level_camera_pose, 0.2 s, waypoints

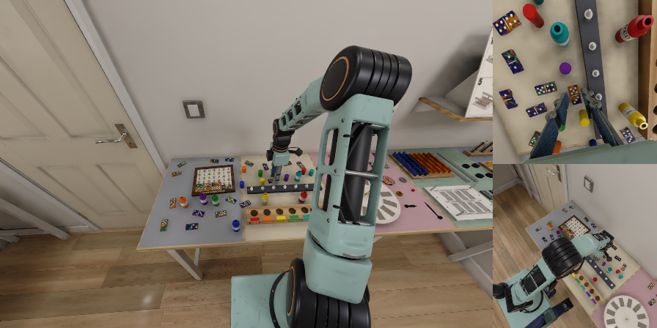R 138 614 524, 0 100 -1, 14 -1 -99, 32. Base. Head -3 45. Camera 1500, 0 71 71, 100 0 0
R535653381500600499514499401032 B500500500 E500500

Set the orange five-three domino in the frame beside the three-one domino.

R535656381
